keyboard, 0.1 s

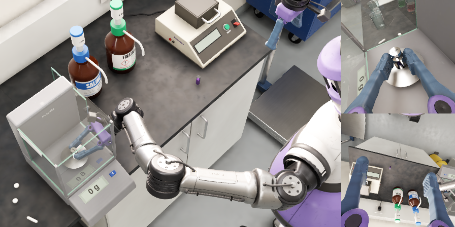R 336 1031 911, 0 100 0, -70 0 -71, 100. L -260 1415 744, -80 37 -48, -53 -3 85, 20. Camera 1541, 2 85 53, 100 -3 0

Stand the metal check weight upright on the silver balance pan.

L> f1 x20
